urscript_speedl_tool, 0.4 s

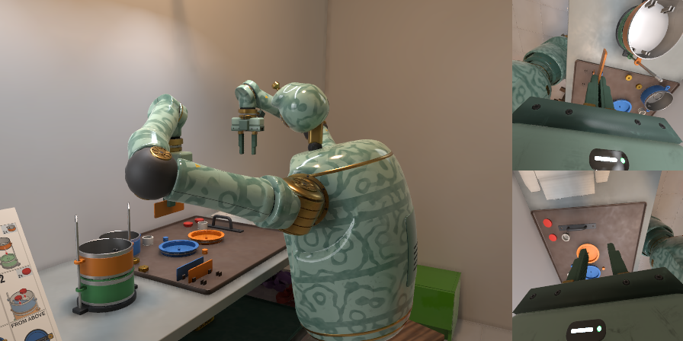R -29 154 1586, 1 100 0, 93 -1 -36, 36. L -206 223 1029, 0 100 0, -86 0 50, 2. Base. Camera 462, 0 14 99, 100 -1 0

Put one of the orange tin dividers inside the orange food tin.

speedl(in_tool([0.000, 0.000, 0.000, 0.00, 0.00, 0.00]), a=5) # right
rq_move(172) # right
speedl(in_tool([0.152, 0.130, -0.142, 0.02, 0.00, -0.02]), a=5) # left
rq_move(255) # left
set_base([0.000, 0.000, 0.000])
